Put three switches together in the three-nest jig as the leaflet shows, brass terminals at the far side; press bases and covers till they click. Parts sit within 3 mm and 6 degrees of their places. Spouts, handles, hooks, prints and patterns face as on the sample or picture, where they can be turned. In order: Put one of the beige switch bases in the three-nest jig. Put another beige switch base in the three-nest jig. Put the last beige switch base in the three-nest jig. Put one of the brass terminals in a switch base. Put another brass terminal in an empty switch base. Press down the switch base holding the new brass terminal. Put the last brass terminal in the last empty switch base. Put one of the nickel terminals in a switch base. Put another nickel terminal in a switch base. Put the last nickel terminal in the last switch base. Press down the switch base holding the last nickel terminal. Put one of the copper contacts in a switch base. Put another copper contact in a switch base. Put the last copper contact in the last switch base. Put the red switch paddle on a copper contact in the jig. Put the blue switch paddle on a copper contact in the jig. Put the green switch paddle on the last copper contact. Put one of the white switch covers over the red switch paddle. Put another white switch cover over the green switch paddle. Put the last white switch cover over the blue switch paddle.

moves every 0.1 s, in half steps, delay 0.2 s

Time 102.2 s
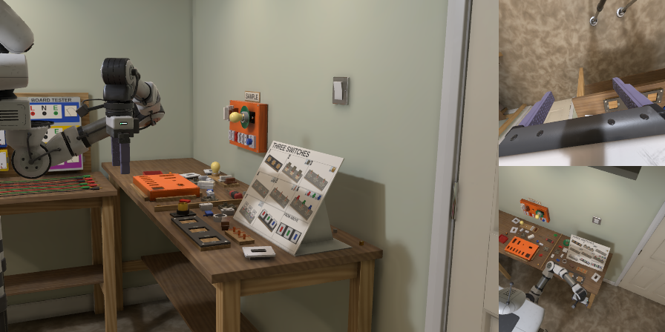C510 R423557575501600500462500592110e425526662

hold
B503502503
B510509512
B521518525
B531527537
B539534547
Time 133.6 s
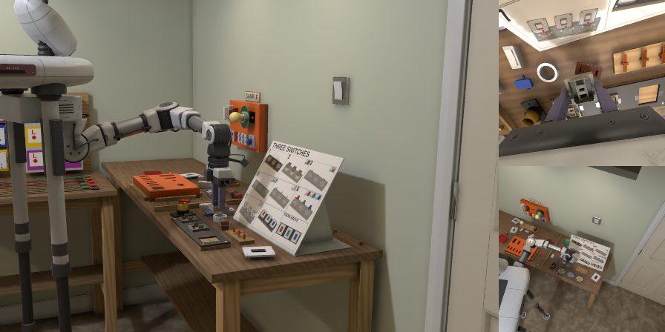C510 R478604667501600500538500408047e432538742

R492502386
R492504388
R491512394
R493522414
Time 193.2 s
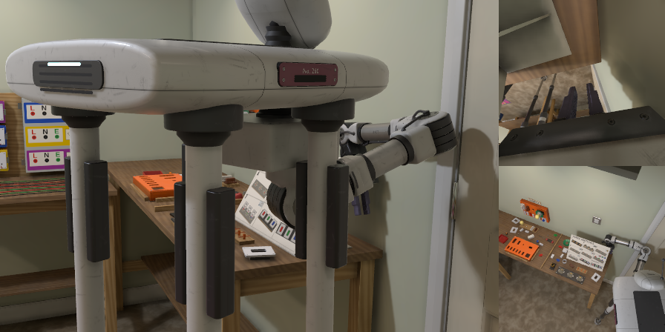C510 R581595623515592465592500538019e602530559

R472506551484500498500
R470508553488498502500
R468508555492494504500
R466510557496492506500e450512558
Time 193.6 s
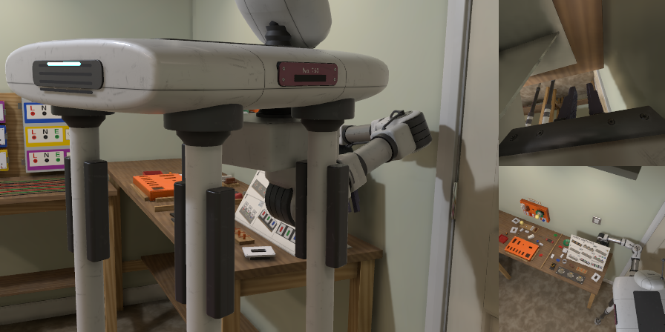C510 R576596632516588455593502537019e593534575

R466512559500486510500e450504550
R466512555501482516500e459510543
R467516543503474524500
R469520531503468530500
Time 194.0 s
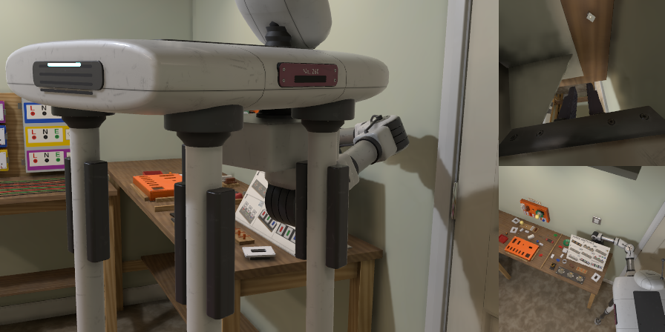C510 R570598644514588454589509544019e584536585

R477520519503460532500
R486518512505454532500
R496518508507448528500
R504518506507446526500
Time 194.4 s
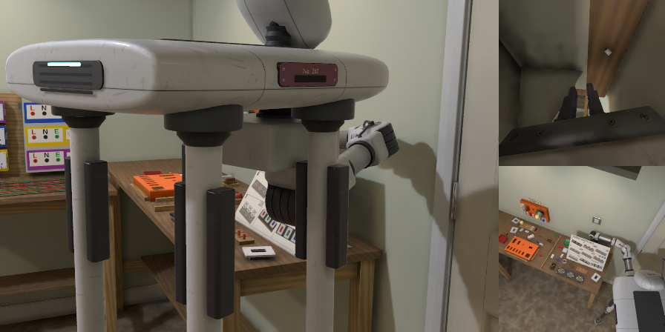C510 R564602650507591458572524564019e584541587

R510520506505444522500
R514520504503448516500
R512518504504458510500
R510514502502472506500
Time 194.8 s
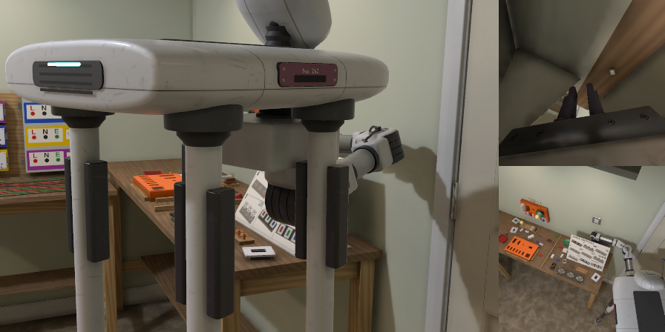C510 R565605651506593465538531587019e587544585

R506506502502486504500
hold
R500500500500500500500
R500500500
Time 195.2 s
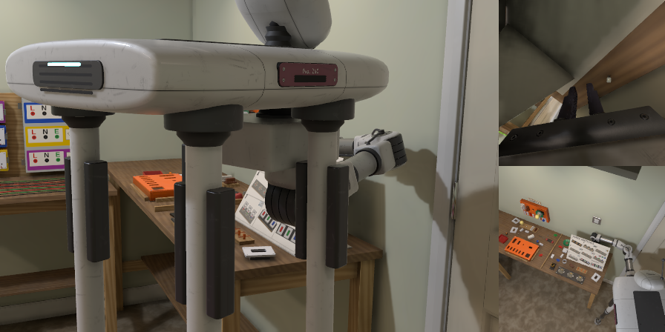C510 R567608652508594467521530593019e588545585

hold
hold
R502504502502488502500
R504510506504476506500
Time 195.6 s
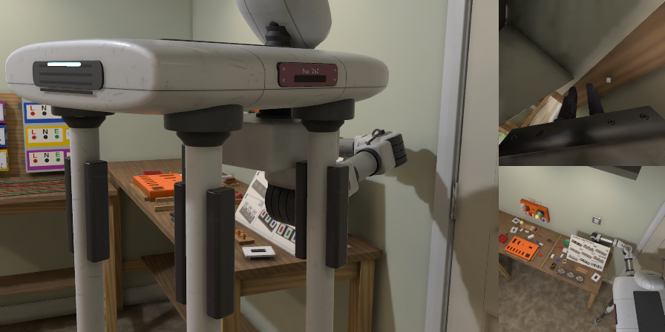C510 R567608652508594467521531593019e588545585

R506518510504466508500
R506524512504458512500
R504526514502454514500
R500526514499456516500
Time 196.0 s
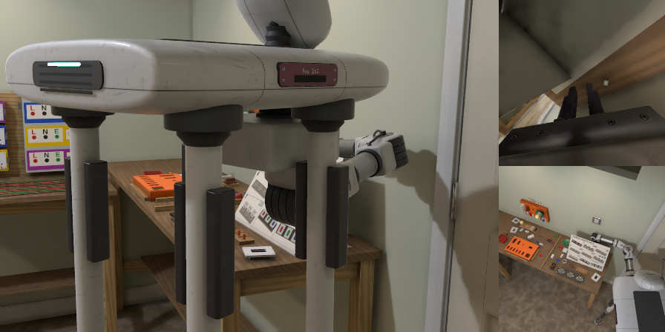C510 R568610653510595471503529596019e589547584

R496522516499456516500
R496518516499456516500
R498512514500456514500
R500506512502458512500
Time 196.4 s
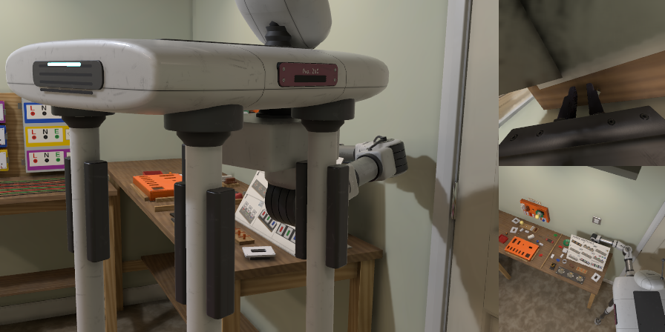C510 R568615656509596474469527591019e588551585

R502504512502458510500
R506502510504458508500
R506500508504458504500
R508498506504458502500
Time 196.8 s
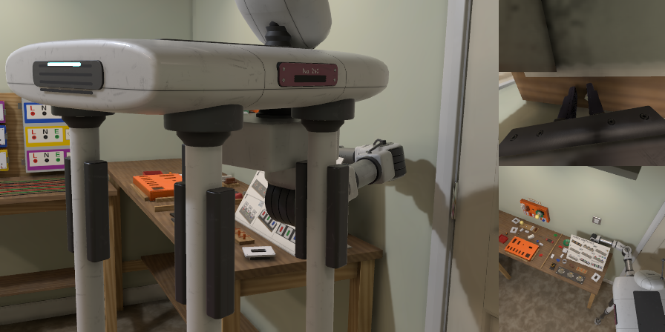C510 R568616659508597477441523577019e588552586

R506498506504460500500
R508498504504464500500
R508498502504472498500
R508498500504480498500
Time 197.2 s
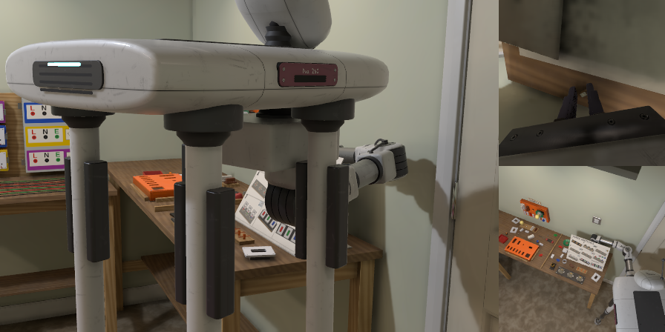C510 R569616660514598484419520555019e590551584

R506500500502488500500
R502500500
hold
hold
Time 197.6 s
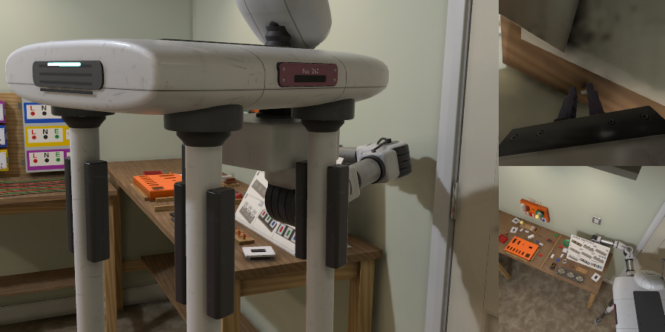C510 R571616660516598487414520547019e591551583

hold
R500502500498496498500
R500504502496490498500
R500504502496486496500
R502506502496484496500
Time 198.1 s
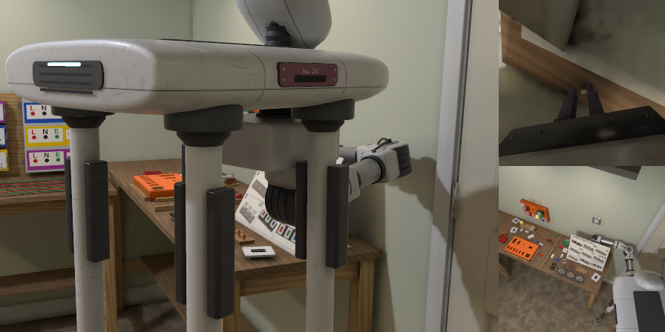C510 R571616660516598487413521545019e590551584

R502506500496484496500
R502508500496486498500
R500506502496488498500
R500506502
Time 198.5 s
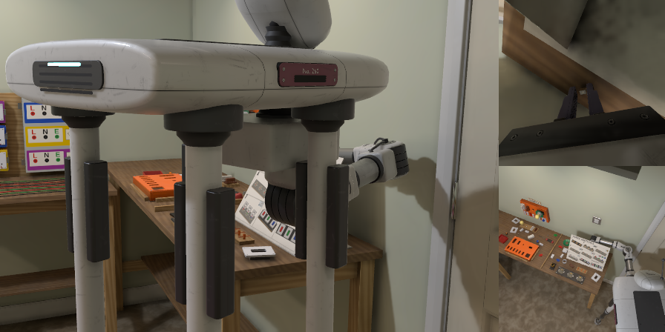C510 R571617660520597486409524535019e589551585

hold
hold
hold
hold
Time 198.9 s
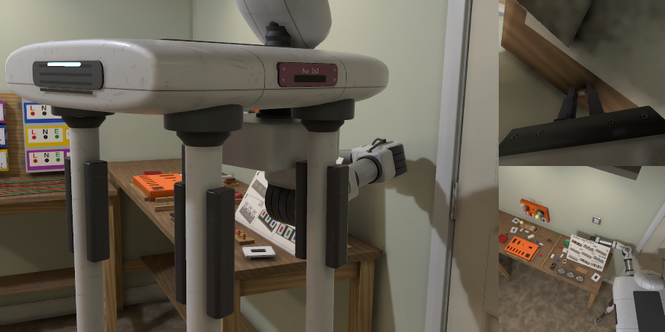C510 R571618661522597485408525531019e588551585

hold
hold
R500500500500500500490
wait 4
R500502500
hold
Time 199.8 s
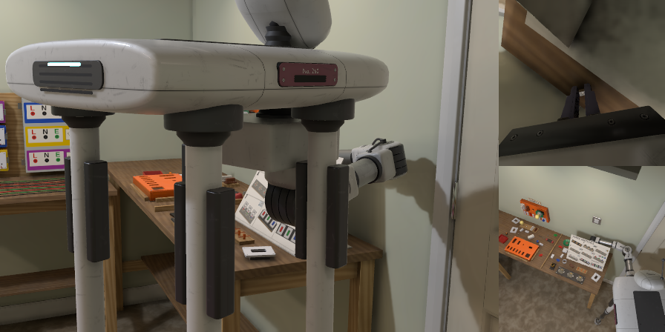C510 R571618661522597485408525531011e589551585

R500502500500500500497
R500498500500504500500
R498494498504510502500
R498488498506518504500
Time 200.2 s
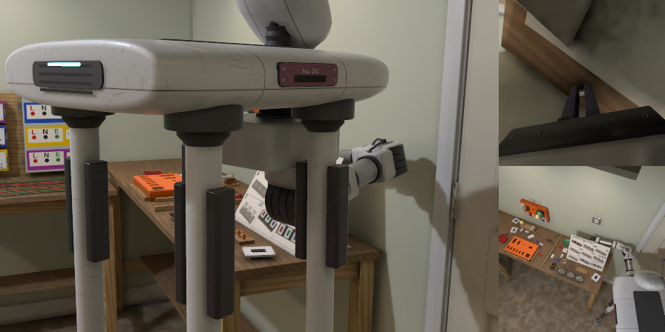C510 R571618661522596485409525532011e588551585

R500488496506524504500
R498492498504526504500
R496498498502528504500
R494500498500534502500
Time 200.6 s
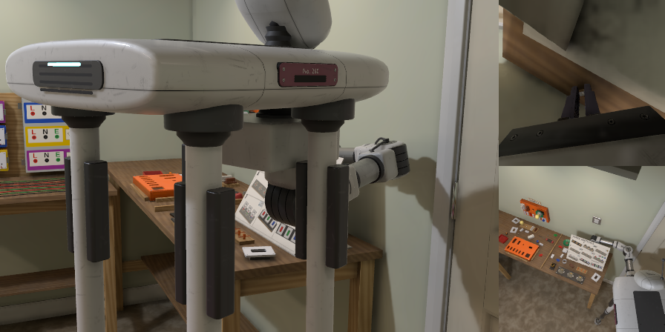C510 R570616660517598486414521546011e590551584

R492500496496538502500
R490502496496540500500
R490502494496542498500
R492500492496544496500
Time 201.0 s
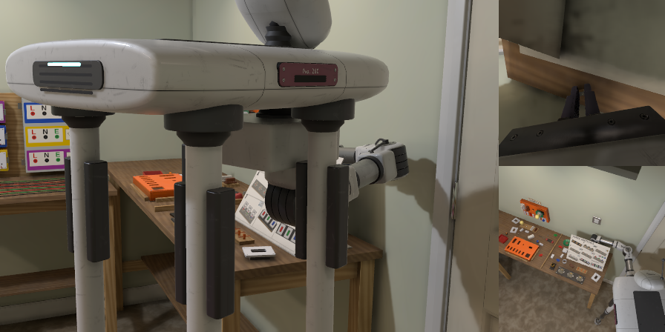C510 R569616659511598481428521566011e589552585

R494498490496546494500
R496496488496546492500
R500494486498544488500
R502492486500540488500
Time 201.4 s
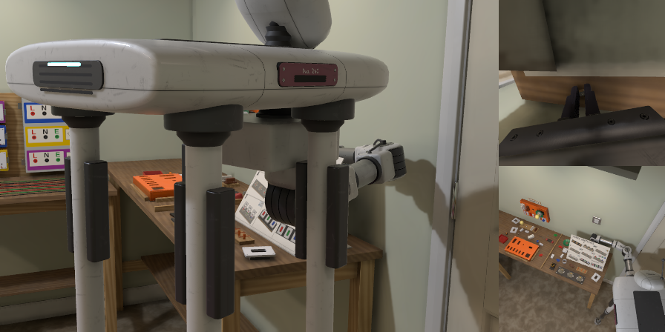C510 R568616657508597476454525585011e588552586

R504490490500530488500
R502492494500520492500
hold
hold
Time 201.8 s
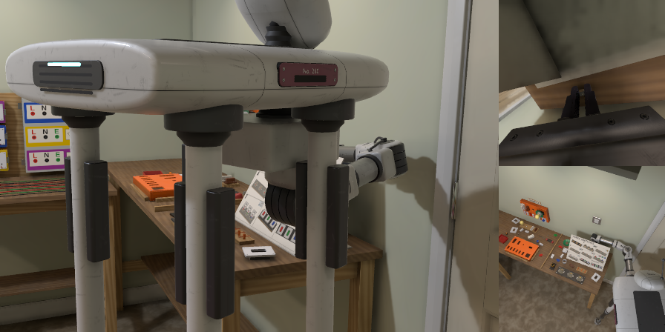C510 R568614655509596474476528593011e589550585

hold
R500492496500510496500
R500484494500524492500
R498476490500538488500
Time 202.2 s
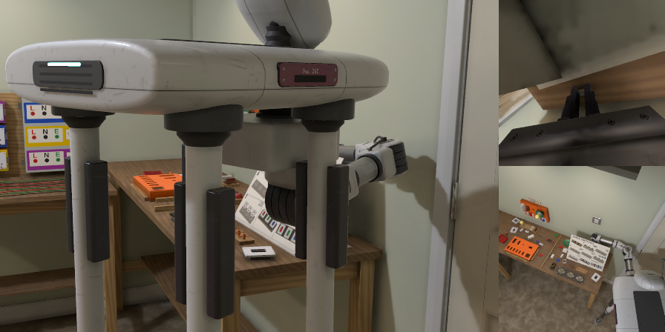C510 R568614655509596473479528594011e589550585

R496472488501548484500
R492470488499554484500
R486470490496556486500
R484474492496560488500
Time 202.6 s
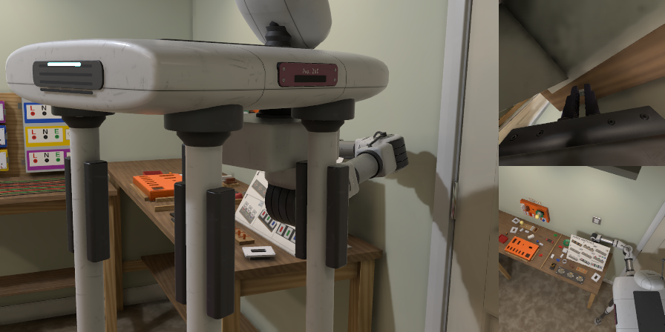C510 R567608653510595470513528595011e588546584

R482478491496562486500
R484486492498564486500
R486492494499562484500
R492496496499562480500
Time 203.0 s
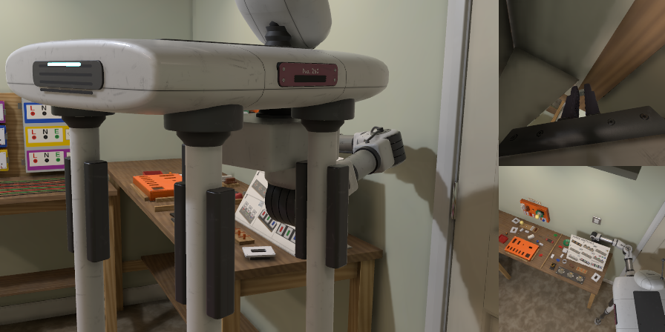C510 R564604651504594465554527580011e587543585

R496496496497560476500
R508492494495556472500
R520484489493548468500
R535476475491530468500
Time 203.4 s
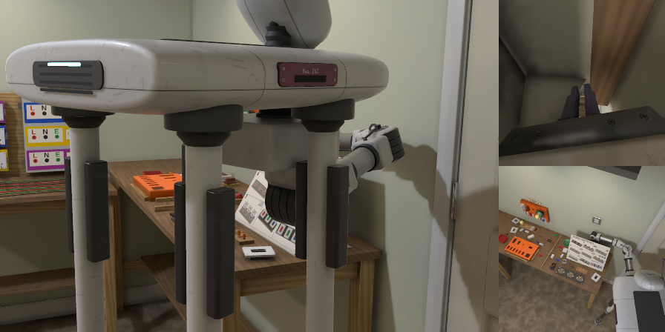C510 R564603650504592461588515545011e585541586

R541472461491512474500e502462484
R546474451493502482500
R542476449498496488500
R538480451504496492500
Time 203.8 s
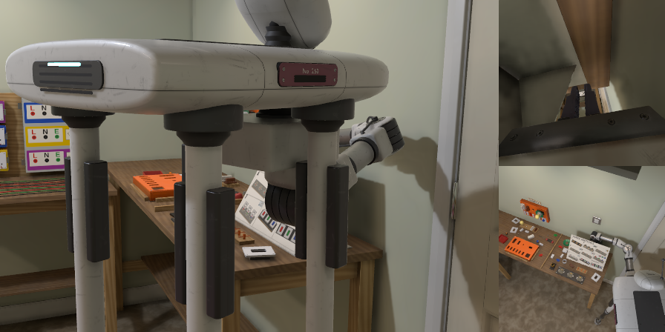C510 R571598643514588455593503536011e586534583

R533484455510496494500
R531488459512496496500
R529488463514496498500
R525490465516496501500
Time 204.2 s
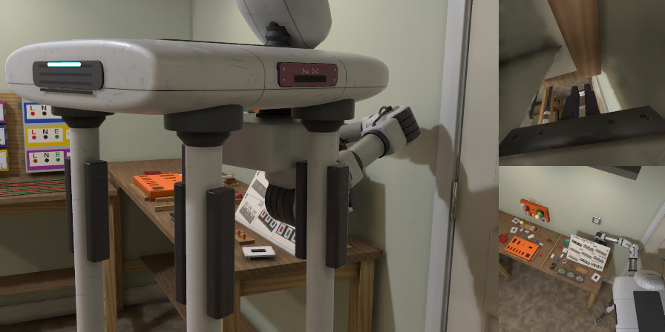C510 R578595633520590461592496539011e593528571

R523492467518496503500e538490433
R521492469520498503500e542508433
R521494471520498503500e540510431
R519494471520498505500e538516431
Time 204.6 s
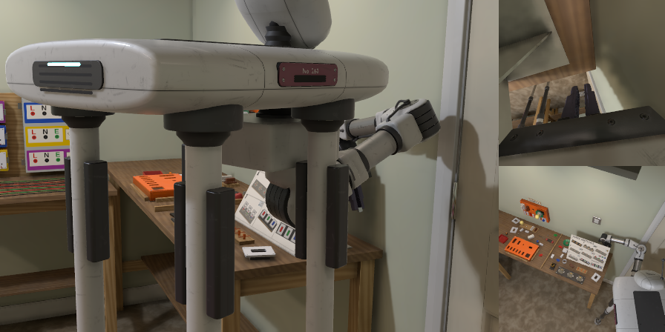C510 R583593626521594473591492541011e600525558

R515494472520498505500e540526431
R513496472520498507500e534524431
R511498474520498507500e526514433
R507498476522500507500e520510433
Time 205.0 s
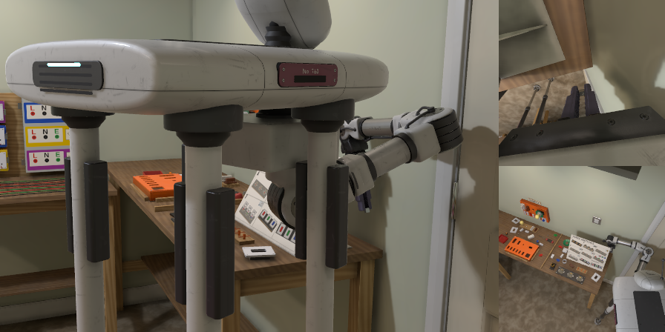C510 R586592620518598487591488541011e607529544

R503496480522500509500
R497496480524500511500
R489494480528502515500
R469488481535510523500
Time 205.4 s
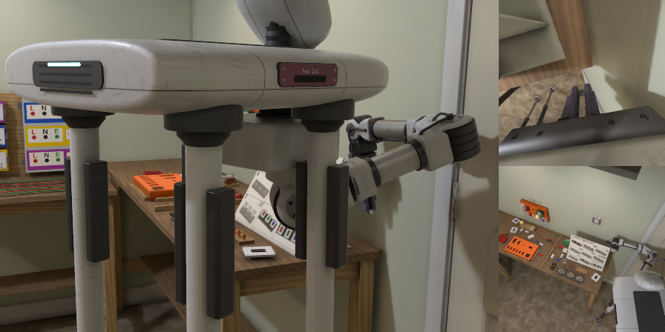C510 R586591615512599506591487539011e611532530

R447480480537516531500
R425472474527520535500
R411464467513524536500
R403462461497522532500
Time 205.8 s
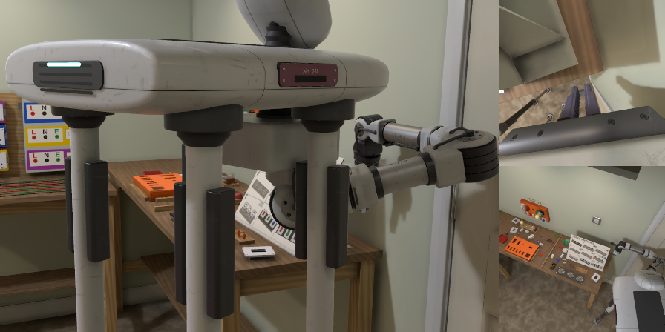C510 R574586610493596527597499526011e613539513

R399464459483518525500
R393472469475514523500
R386482484471514523500
R386496504465514521500
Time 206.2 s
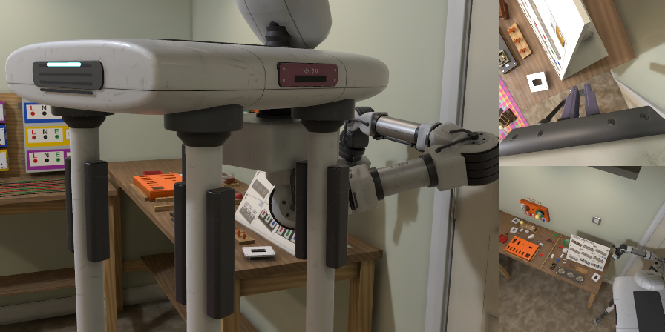C510 R556580604480596521598517514011e613536514

R389506519461512517500
R395516533460512511500e473494647
R401522541456512505500e461514663
R405530545452510498500e443512664
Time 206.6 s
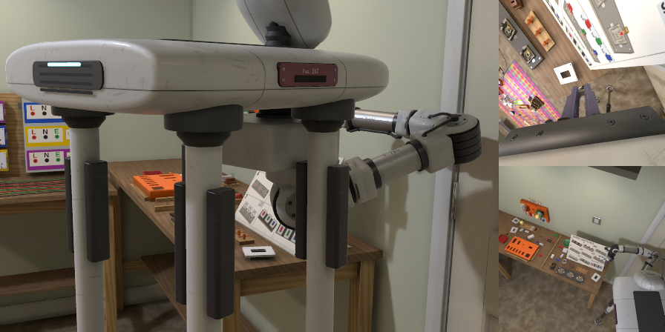C510 R533581607469595499595531498011e609531539

R408534547452510497500e427508652
R408538547456514495500
R409542545460518493500
R407544541466526485500
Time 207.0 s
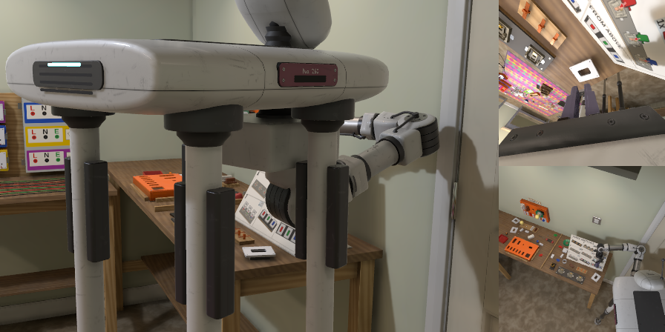C510 R514588617469590471594526480011e596533570

R405546539471532479500
R403546535477538471500
R403546533481542467500
R407544529489546464500
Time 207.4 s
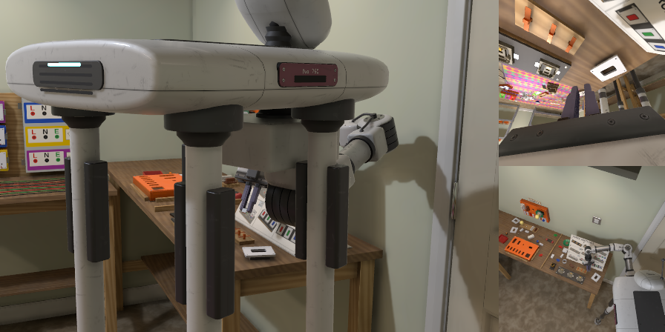C510 R495597626472586457589507456011e577535590

R415540523499546462500
R434530512515544462500e437482522
R452516502529542463500e466486509
R470506493539538463500e482486501
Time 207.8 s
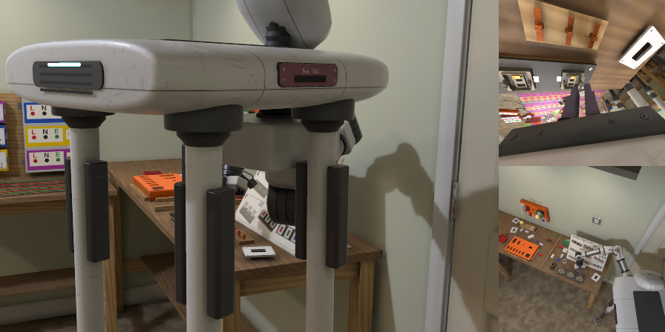C510 R478605631482591462570485430011e558533600

R480498489543534465500e482484499
R486492488543530467500e480482499
R492490490539526471500e476488503
R496504494525516483500e488508508
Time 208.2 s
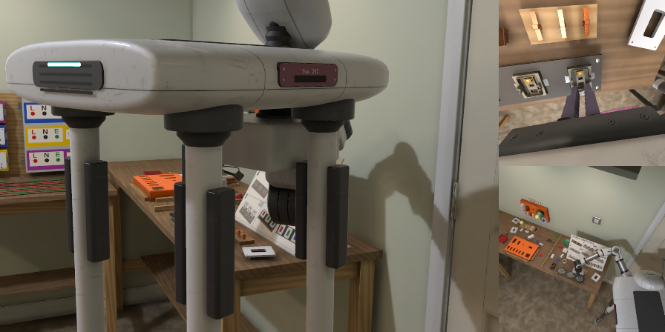C510 R473605629500600491547492412011e554530600

R498520496510508492500
R500520500
R500508500
hold
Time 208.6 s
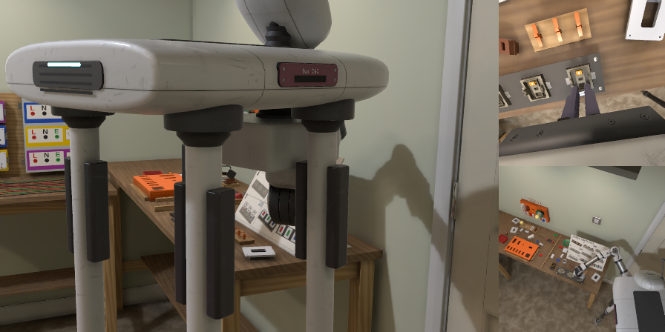C510 R472607628508600502539499408011e552531602

hold
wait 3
R500516500
R500532502
R502536502
